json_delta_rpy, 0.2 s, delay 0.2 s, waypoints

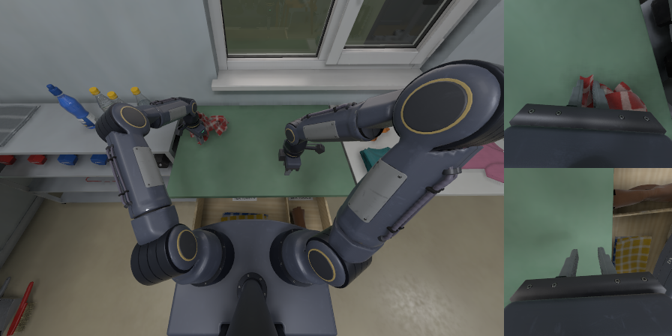R 380 -142 882, 0 0 -100, -100 0 0, 36. L 613 278 774, 0 1 -100, 60 80 1, 17. Base. Head 0 60. Camera 39 0 1481, 50 0 -87, 0 -100 0

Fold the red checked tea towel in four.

{"right": {"position": {"x": 0.7, "y": 0.1, "z": -0.1}, "rotation": {"roll": 0.0, "pitch": -0.7, "yaw": 0.0}}, "left": {"position": {"x": -1.2, "y": -0.1, "z": -3.8}, "rotation": {"roll": -0.1, "pitch": 0.5, "yaw": 0.3}, "grip": 0.11}, "base": {"forward": -0.5, "left": 0.0, "turn_left": 0.0}, "head": {"pan": 0.0, "tilt": -0.3}}
